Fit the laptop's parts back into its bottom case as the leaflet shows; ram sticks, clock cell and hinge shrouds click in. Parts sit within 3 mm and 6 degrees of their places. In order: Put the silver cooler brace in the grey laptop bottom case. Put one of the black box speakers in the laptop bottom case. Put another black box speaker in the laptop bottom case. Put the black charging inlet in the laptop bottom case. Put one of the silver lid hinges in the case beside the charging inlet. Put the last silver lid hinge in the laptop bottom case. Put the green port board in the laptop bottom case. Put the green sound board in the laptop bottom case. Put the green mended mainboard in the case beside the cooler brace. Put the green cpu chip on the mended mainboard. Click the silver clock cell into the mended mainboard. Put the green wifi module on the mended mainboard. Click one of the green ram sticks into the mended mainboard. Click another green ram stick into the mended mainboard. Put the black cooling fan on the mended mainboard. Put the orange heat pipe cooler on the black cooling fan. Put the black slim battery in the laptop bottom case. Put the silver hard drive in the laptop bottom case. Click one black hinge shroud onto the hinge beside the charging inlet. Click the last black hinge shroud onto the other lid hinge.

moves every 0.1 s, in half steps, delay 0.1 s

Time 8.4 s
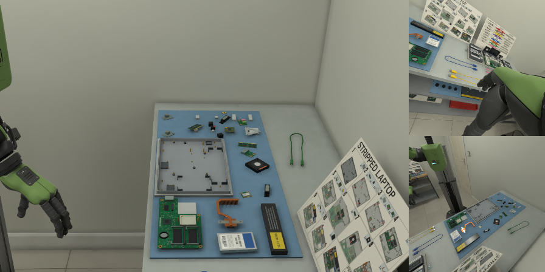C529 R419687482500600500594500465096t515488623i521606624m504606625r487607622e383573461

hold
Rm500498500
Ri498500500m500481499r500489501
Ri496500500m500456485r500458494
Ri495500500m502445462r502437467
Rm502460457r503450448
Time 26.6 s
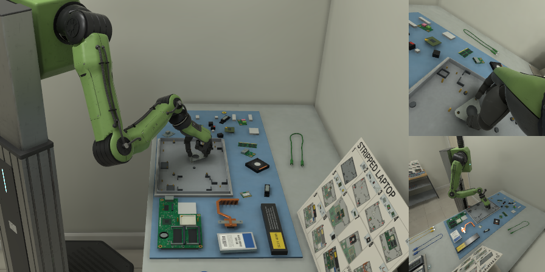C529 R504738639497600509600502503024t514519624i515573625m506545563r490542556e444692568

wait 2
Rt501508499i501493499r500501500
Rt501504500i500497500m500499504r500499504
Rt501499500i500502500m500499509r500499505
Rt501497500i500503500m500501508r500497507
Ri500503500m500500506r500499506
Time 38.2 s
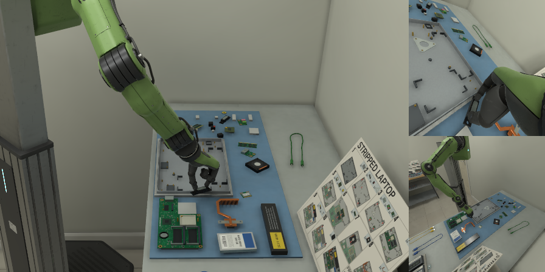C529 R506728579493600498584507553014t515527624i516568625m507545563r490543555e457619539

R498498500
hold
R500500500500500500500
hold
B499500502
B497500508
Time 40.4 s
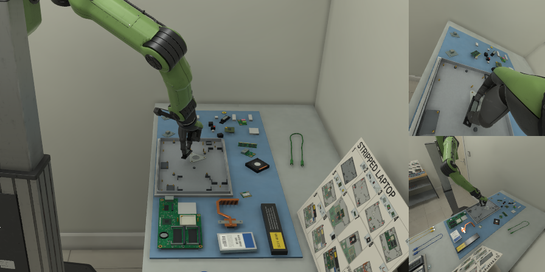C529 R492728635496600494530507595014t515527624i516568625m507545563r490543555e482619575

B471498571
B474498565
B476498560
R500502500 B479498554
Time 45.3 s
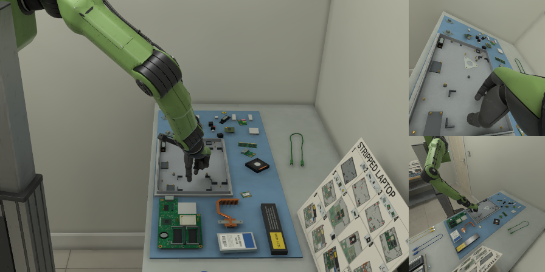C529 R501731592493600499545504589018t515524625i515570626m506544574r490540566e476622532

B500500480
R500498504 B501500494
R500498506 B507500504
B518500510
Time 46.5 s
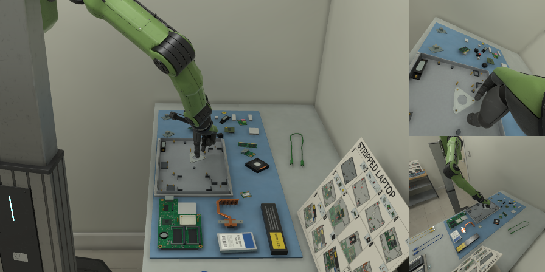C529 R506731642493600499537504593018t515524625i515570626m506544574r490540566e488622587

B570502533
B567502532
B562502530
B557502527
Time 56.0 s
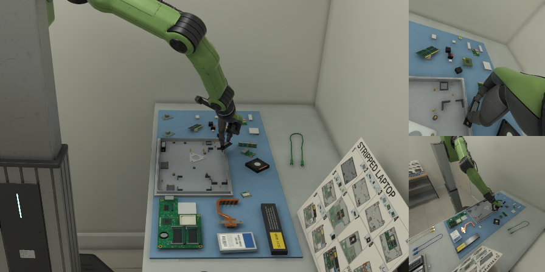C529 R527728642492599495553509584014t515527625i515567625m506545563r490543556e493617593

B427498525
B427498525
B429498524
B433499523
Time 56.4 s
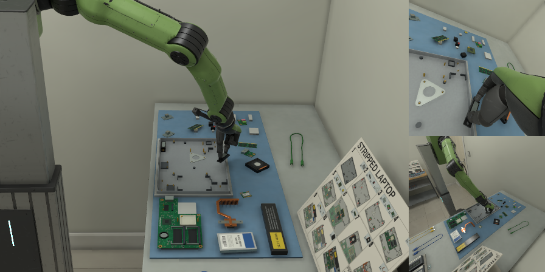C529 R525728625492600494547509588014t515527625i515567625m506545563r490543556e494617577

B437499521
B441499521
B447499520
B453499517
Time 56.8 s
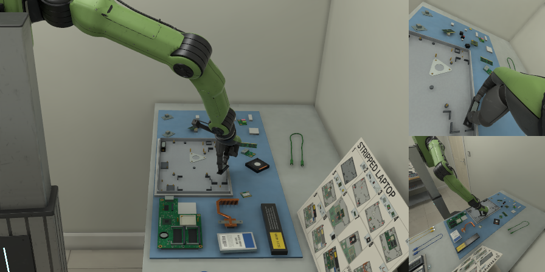C529 R524728608492600494542509590014t515527625i515567625m506545563r490543556e496617557

R500500500 B459499514
B466499511
B474500508
B483500505
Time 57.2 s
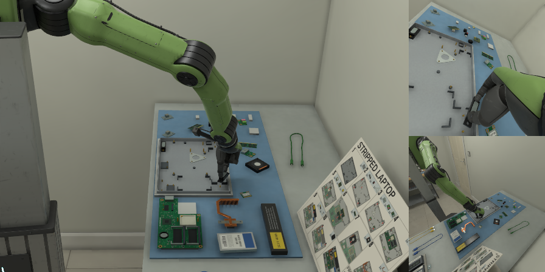C529 R524728597492600494538509592014t515527625i515567625m506545563r490543556e499617543

B491500503
hold
R498500504
hold
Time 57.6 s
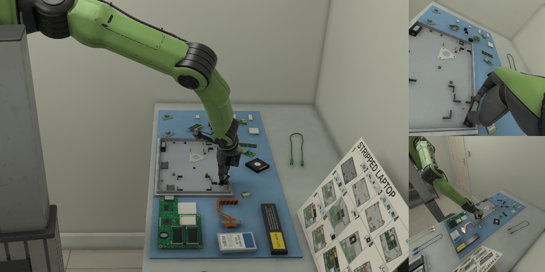C529 R524728595492599493538509592014t515527625i515567625m506545563r490543556e499617541

hold
hold
R479496513500490498500
R458492530500480498500
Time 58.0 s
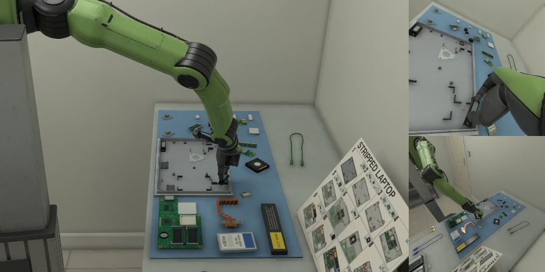C529 R524728595493600493537509592014t515527625i515567625m506545563r490543556e499618541

R436488543500470496500
R420486546500462494500
R404488533498460494500
R399492515498462494500
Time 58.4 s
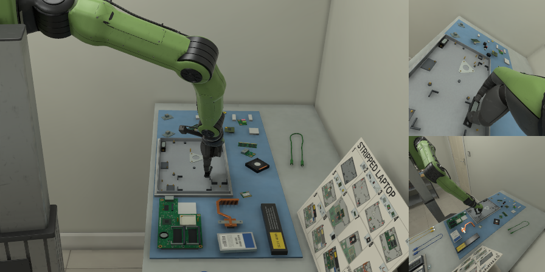C529 R506725605499600492511508599014t515527625i515567625m506545563r490543556e500614545

R398498493496470496500
R401504473496478498500
R408508459496488500500
R418510454496496502500
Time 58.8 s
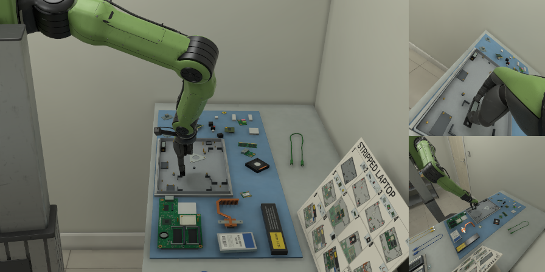C529 R486726600503599489494511599014t515527625i515567625m506545563r490543556e500616541

R438510459498500504500
R457506470498500504500
R477502483
R488500491
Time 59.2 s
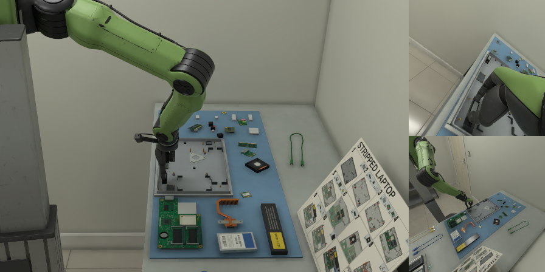C529 R476728593502599488494512599014t515527625i515567625m506545563r490543556e497619534

R496500498
hold
hold
R500506506506502508500
R502514510511502517500
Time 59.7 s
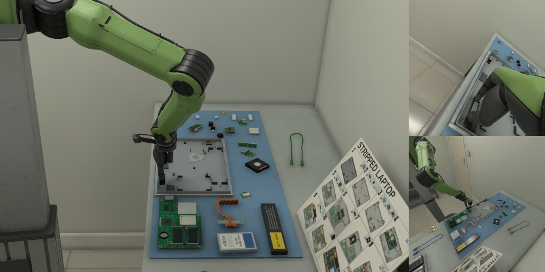C529 R475728593501599488494512599014t515527625i515567625m506545563r490543556e497620533

R504520508513500517500
R502524506513500511500
R498524502510502502500
R496522500506502496500
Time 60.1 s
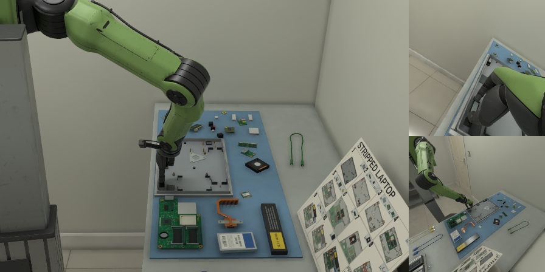C529 R476732595491600496494503600014t515527625i515567625m506545563r490543556e494625530

R496518500504500494500
R496512500
R498506500
R500502500
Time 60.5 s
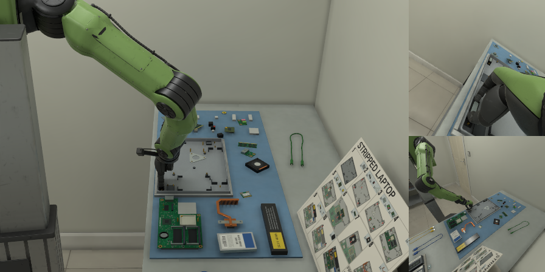C529 R475735595493600500494500600014t515527625i515567625m506545563r490543556e489631526

hold
hold
Rt501512497i502490498
Rt501506498i501494499m500500503r500499504
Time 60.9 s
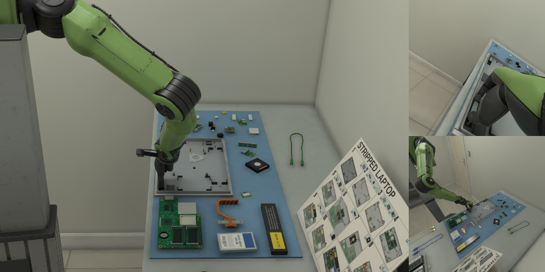C529 R475736595494600500494500600014t515527625i515567625m506545563r490543556e489631526

Rt500500499i500499500m500497507r500498508
Rt500497500i500501500m500497508r500499507
Rm500500507r500499506
hold
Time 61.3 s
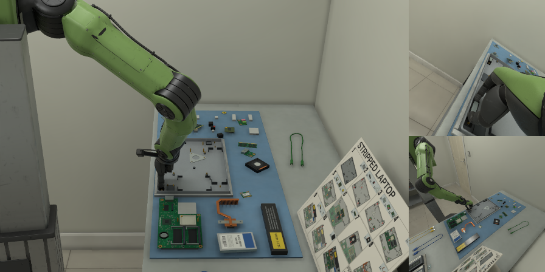C529 R475736595494600500494500600013t515527624i515567626m506542569r490541563e490631526

R500498500m500501503
R500492500498498502500
R502482500498498504500
R504476502496496506500
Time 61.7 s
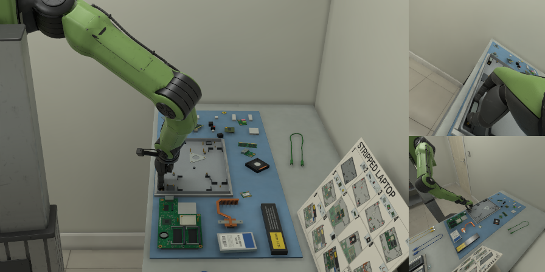C529 R475735595493600500494500600016t515525624i515568626m506543574r490540566e490630527

R506480502496496506500
R502488500
hold
hold
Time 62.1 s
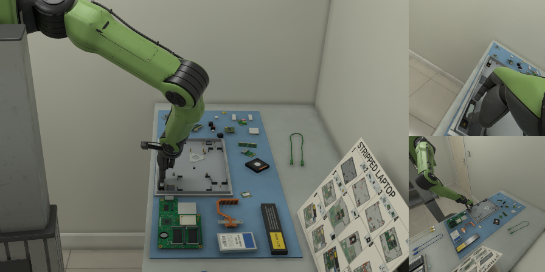C529 R476731595490599497491502600016t515525624i515568626m506543574r490540566e494624530

R500500500
Rt500499500i499502500
Rt500491502i499511502
Rt500478502i499524501
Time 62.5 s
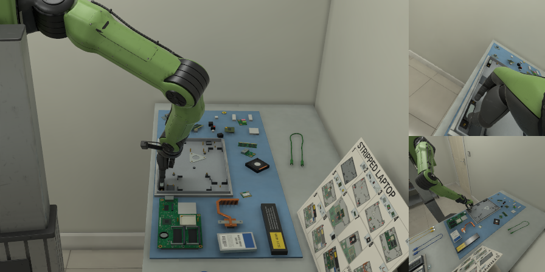C529 R476731595490599497492502600017t515524625i515570626m506543574r490540566e494624530

Rt500471500i500530499
Rt501473496i501525496
Rt501483496
hold
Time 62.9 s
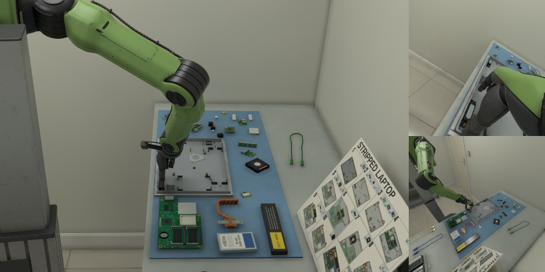C529 R476731595490599497492502600062t515495625i515600625m506543574r490540566e494624530

hold
hold
hold
hold
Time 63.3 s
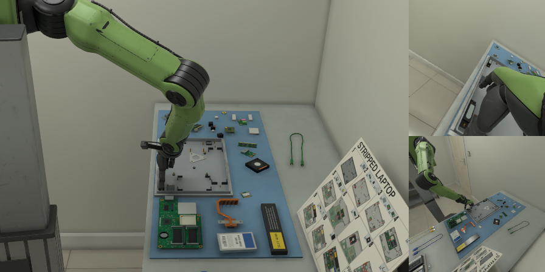C529 R476731595490599497492502600072t515488623i515606624m506543574r490540566e494624530

hold
B501500499
B507500497
B518500493
B531500489
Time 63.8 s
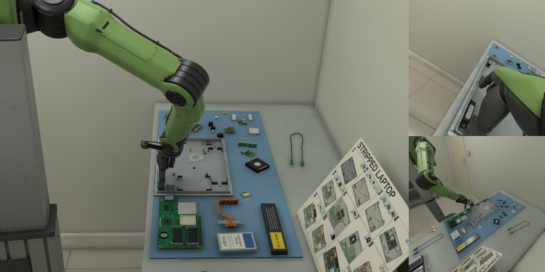C529 R476731596490599497492502600072t515488623i515606624m506543574r490540566e494624531

B541499485
B550499481
B557499479
B563499478
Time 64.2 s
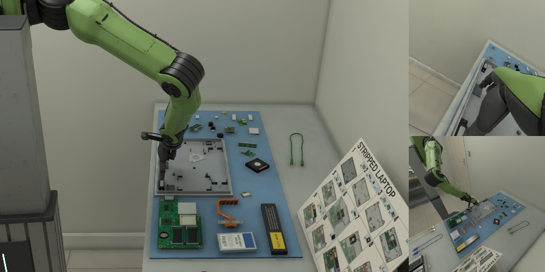C529 R476731610490599498497502600072t515488623i515606624m506543574r490540566e491624542

R500500500 B567498475
B568498474
B567498476
B564499478
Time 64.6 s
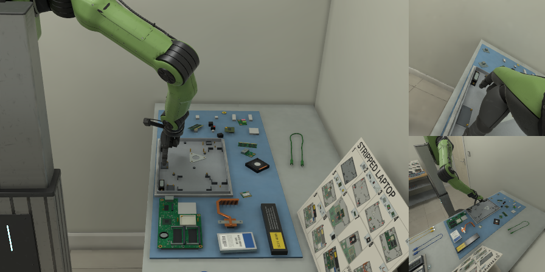C529 R478731633489599498505502600072t515488623i515606624m506543574r490540566e488624566

B560499479
B552499481
B543499483
B533499488
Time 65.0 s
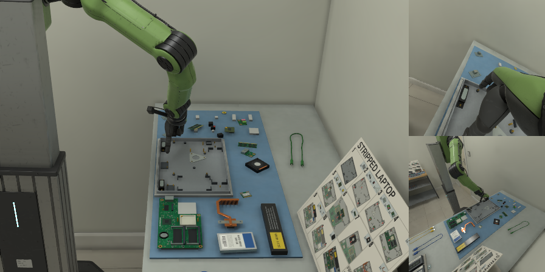C529 R481731650489599499511503599072t515488623i515606624m506543574r490540566e486624582

B523500493
B511500498
hold
hold
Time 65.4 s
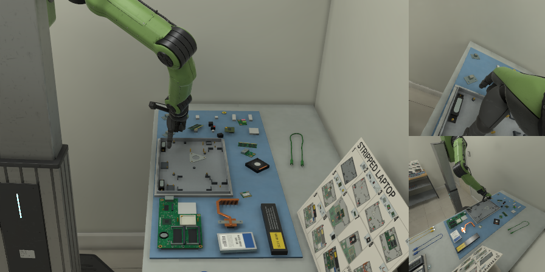C529 R481731655489599499512503599072t515488623i515606624m506543574r490540566e486624587

hold
hold
hold
hold
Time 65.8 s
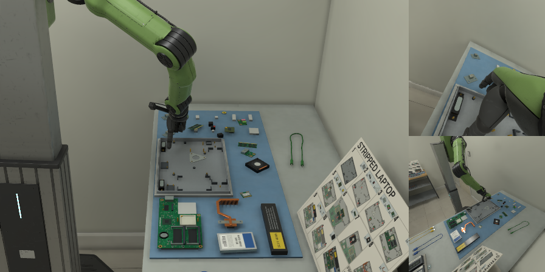C529 R481731654489599499512502599072t515488623i515606624m506543574r490540566e486624587

hold
hold
hold
hold
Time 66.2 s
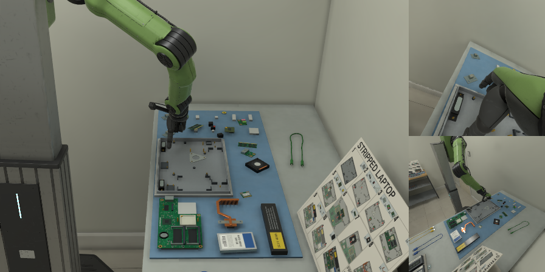C529 R481731654489599499512502599072t515488623i515606624m506543574r490540566e486624587

hold
hold
hold
R513502513498510496500t500511502i500490502
R527504529498522492500t500516501i500483499
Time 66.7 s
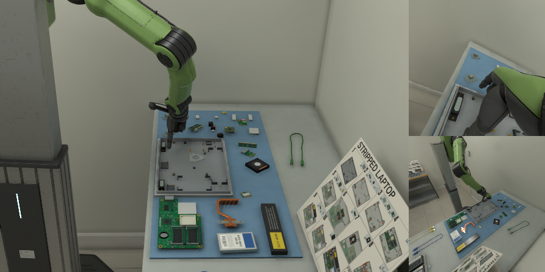C529 R481731654489599499512502599072t515488623i515606624m506543574r490540566e486624587

R540506544497536488500t500516497i500484497
R550506550497546486500t500512492i500488489
R555504555499552486500t500513483i501488484
R557504555501556488500t500510486i501489487
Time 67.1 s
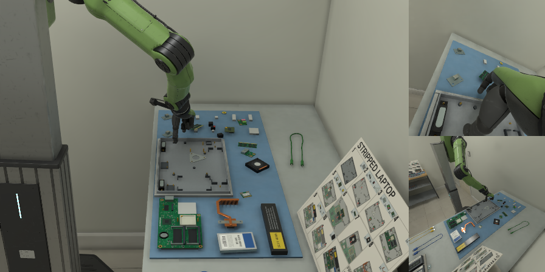C529 R489732662496600499536502593043t516506621i515585620m506543574r490540566e484630589

R557504557500558490500t500511491i501490494
R555502555502558490500t501510497i501491499
R553502553502558494500t502511499i501495500
R554504551502558496500i501495500
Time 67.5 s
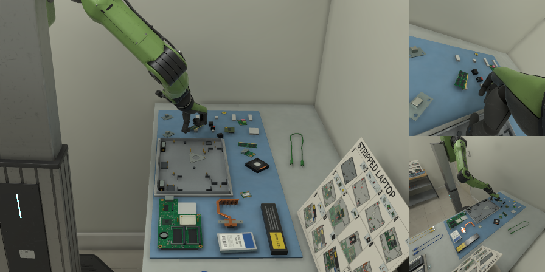C529 R501733673503600500570498571022t516521607i517571608m506543574r490540566e479641596

R552506547502558498500t499496499i500498499
R548506544504556500500t499496499i500496498m500500498r500500498
R544506538504554500500t499500500i500498500m500500501r500500501
R538506532502548502500t501503501m500500501r500500501
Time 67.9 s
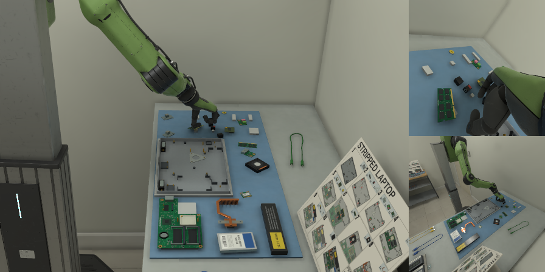C529 R512735684504600500595496531017t516523606i518566607m506543573r490540565e472655613

R529504521500536502500t501504500r500500501
R519500513500526502500t500501500i500499500
R510498506500514500500t500503499i501496499m500500498r500500498
R506498502500506500500t500500499i500499500m500501500r500500499
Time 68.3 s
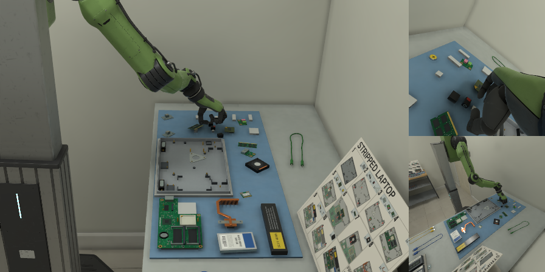C529 R517736689502600500600498506012t517527606i517565608m506543574r490540566e470657623

R502498500t500503499i500498499m500500499r500500499
Rt500501501i499502501m500500501r500500501
hold
hold
R500508510500502502500
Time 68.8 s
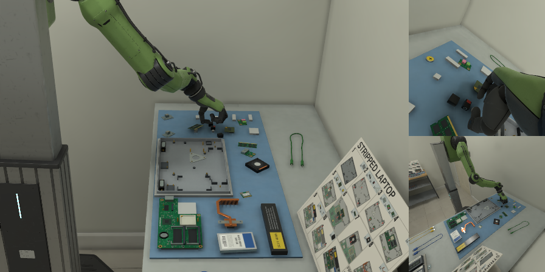C529 R518736689502600500600498505010t517529606i517565608m506543574r490540566e470657623

R499518518502504504500
R499522516502504506500
R500522506
R500512502
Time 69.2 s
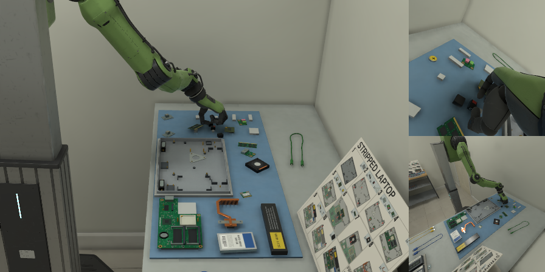C529 R518740692500600500600500503010t517529607i517565608m506543574r490540566e467659628

hold
hold
hold
R500500500t501505500i501494500
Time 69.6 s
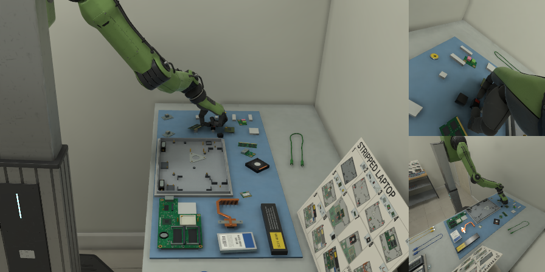C529 R518741692499600501600501503010t517529607i517565608m506543574r490540566e467659629

hold
Ri501494500
Rt500502500i501496500
Rt500499498i500498498
